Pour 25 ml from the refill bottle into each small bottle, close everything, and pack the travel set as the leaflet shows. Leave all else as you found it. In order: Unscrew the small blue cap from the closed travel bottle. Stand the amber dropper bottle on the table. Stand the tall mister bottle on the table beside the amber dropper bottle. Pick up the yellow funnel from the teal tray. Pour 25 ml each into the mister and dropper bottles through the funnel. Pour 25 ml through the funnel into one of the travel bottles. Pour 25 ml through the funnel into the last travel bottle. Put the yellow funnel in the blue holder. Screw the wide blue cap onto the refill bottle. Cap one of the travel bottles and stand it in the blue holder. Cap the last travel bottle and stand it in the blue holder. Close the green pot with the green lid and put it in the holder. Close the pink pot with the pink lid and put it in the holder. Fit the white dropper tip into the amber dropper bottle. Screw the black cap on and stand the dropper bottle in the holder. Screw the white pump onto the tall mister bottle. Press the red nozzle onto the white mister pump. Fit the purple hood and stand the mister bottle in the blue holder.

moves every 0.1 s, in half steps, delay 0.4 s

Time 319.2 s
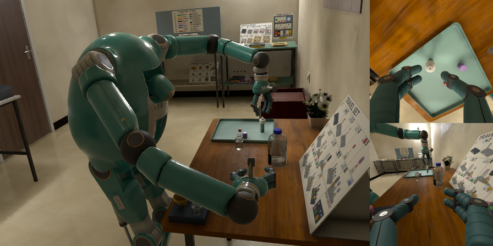C520 R543615460532515594595500468048t500467645i512532647m488532646e463580440 L578617602500600500420500440037t500527645i512473646m488473647e531544658

L500538498t500498500i500501500m500501500
L500542498t500495499i500504499m500504499
L500534500t500502501i500499501m500500501
L500518500
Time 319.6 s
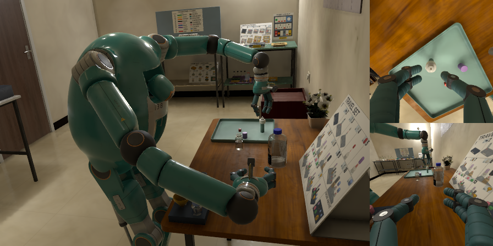C520 R543615460532515594595500468048t500467645i512532647m488532646e463580440 L578618602500600500420500440037t500527645i512473646m488473647e531544658

L500508498i500499501
Lm500499500
hold
hold
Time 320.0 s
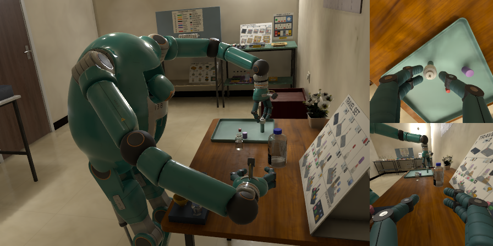C520 R543615460532515594595500468048t500467645i512532647m488532646e463580440 L578626602500600500420500440030t500523645i512476646m488476646e531548657

L500500502500502500500t500494500i500505500m500506500
Lm500505500
Lt500494500i500505500m500505500
Lt500494500i500506500m500506500
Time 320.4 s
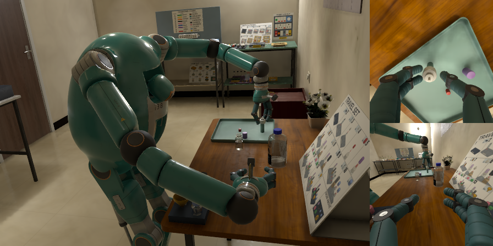C520 R543615460532515594595500468048t500467645i512532647m488532646e463580440 L578627602500600500420500440034t500526646i512475647m488475647e531549657

L500500500500498500500t500494500i500506500
Lt500499500i500501500m500502500
Lt500489495i500508497m500507497
Lt500479490i500515493m500515493
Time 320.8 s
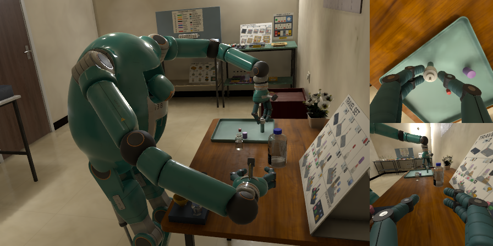C520 R543615460532515594595500468048t500467645i512532647m488532646e463580440 L578627602500600500420500440024t500521646i512479647m488480647e531549657

Lt500472486i500522491m500521491
Lt500474487i500521491
L500496500t500477489i500519492m500517493
L500484500t500482492i500516494m500513495
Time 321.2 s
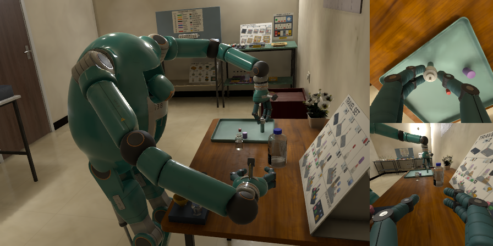C520 R543615460532515594595500468048t500467645i512532647m488532646e463580440 L578627602500600500420500440021t500519646i512481647m488481647e531549657

L500466500
L500440498
L497422494
L484426484500496502500
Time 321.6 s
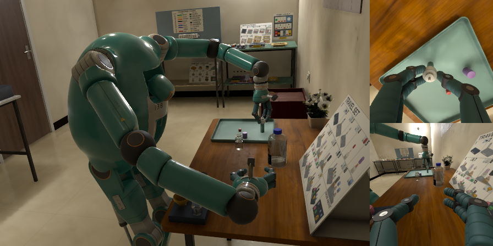C520 R543615460532515594595500468048t500467645i512532647m488532646e463580440 L578627602500600500420500440018t500517645i512481646m488483646e531549657

L470442467500490502500
L454468449500484500500e509484489
L440488433500478500500e514496480
L433500425500476502500e517508472
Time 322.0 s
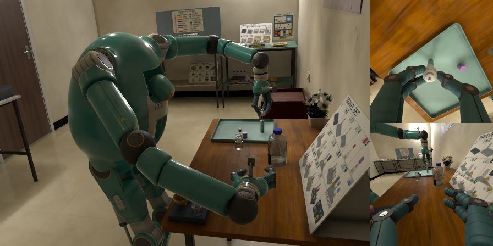C520 R543615460532515594595500468048t500467645i512532647m488532646e463580440 L578615602501600500420500440018t500517645i512481647m488483646e531543659

L432502424500476502500
L430502422498476500500
L430504424498476500500
L433504427500478502500
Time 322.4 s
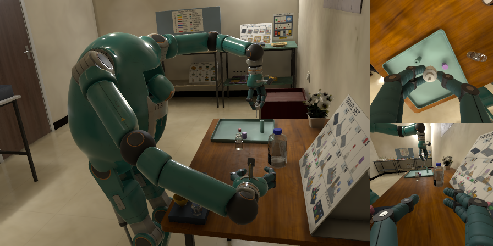C520 R543615460532515594595500468048t500467645i512532647m488532646e463580440 L568607592501600500428500431018t500517645i512481647m488483646e532540657

L440506435500480502500
L454506451500484500500
L470506467498488500500
L486504486
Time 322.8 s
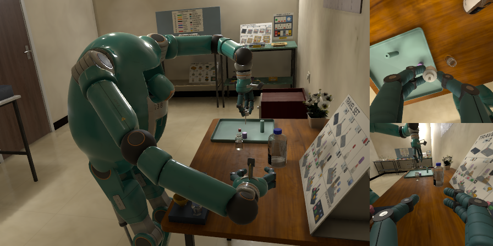C520 R543615460532515594595500468048t500467645i512532647m488532646e464580441 L553607575501600500441500419018t500517645i512481647m488483646e537544648

L496502497
L500500500
hold
hold
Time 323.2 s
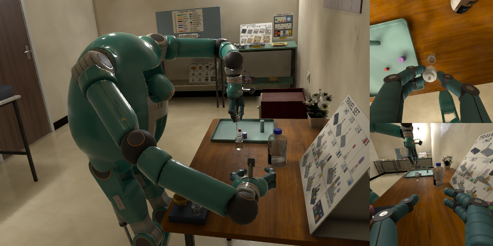C520 R543615460532515594595500468048t500467645i512532647m488532646e464580441 L543609564500600500452500412018t500517645i512481647m488483646e540548639

L504506500502500500500
L508512499504500500500
L508512499504500500500
L506508501504500500500
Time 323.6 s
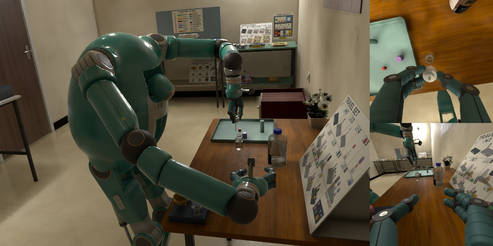C520 R543615460532515594595500468048t500467645i512532647m488532646e464580441 L542609563500600499452500412018t500517645i512481647m488483646e540548638

L502510502e502496496
L500514500
L500518500
L500524500
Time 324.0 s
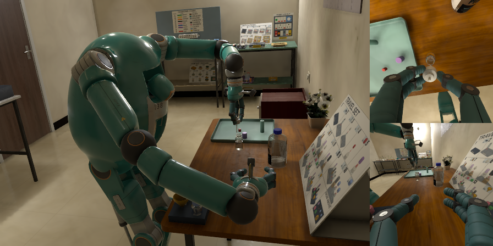C520 R543615460532515594595500468048t500467645i512532647m488532646e464580441 L543611563500600502452501412018t500517645i512481647m488483646e541549637

L498532502500500500500t500480491i500518493m500515495
L496540502t500477489i500519493m500517494
L500534500t500478490i500518494m500517494
L502522500t500482492i500515495m500514495
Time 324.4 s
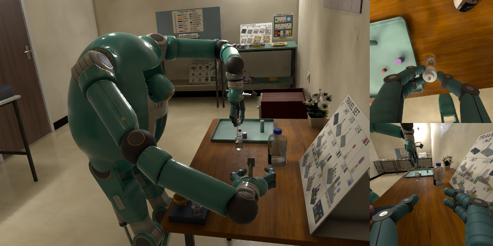C520 R543615460532515594595500468048t500467645i512532647m488532646e464580441 L544613563501600502452502412018t500517645i512481646m488483646e541549636

L498514500
L500504500
hold
hold
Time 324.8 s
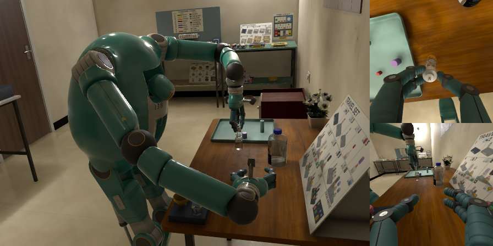C520 R543615460532515594595500468048t500467645i512532647m488532646e464580441 L544619563500600503452502412018t500517645i512481646m488483646e540553636

hold
hold
hold
hold
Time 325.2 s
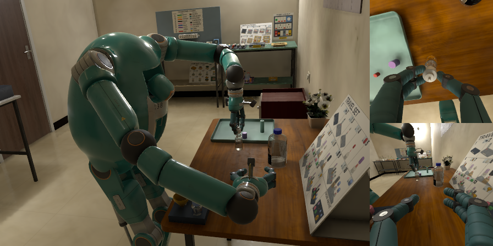C520 R543615460532515594595500468048t500467645i512532647m488532646e464580441 L544621563500600502452502412018t500517645i512481647m488483646e540554636

L502504498500500498500
L503508496
L504512498
L502512500
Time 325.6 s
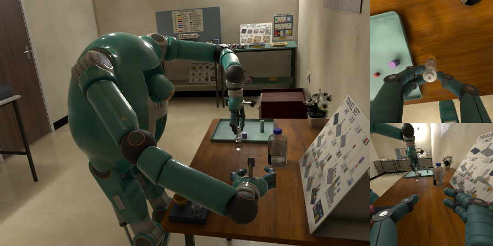C520 R543615460532515594595500468048t500467645i512532647m488532646e464580441 L544621563500600502452502412018t500517645i512481647m488483646e540554636

L500512500
L500510500
L500506500
hold
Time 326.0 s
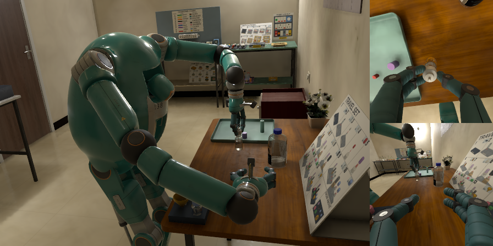C520 R543615460532515594595500468048t500467645i512532647m488532646e464580441 L544623563501600502452503412018t500517645i512481647m488483646e540554635

hold
L500502500
L500504500
L500508500
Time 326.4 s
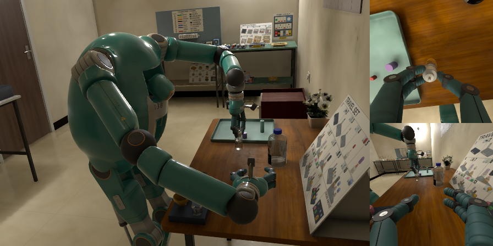C520 R543615460532515594595500468048t500467645i512532647m488532646e464580441 L544625563501600502452503412018t500517645i512481647m488483646e540556635

L500510500500508500500
L498510502500546500500t500480491i500518494m500516494
L498508502500586500500t500477490i500520493m500518493
L500508504502606500500t500475488i500521492m500520492e504482503
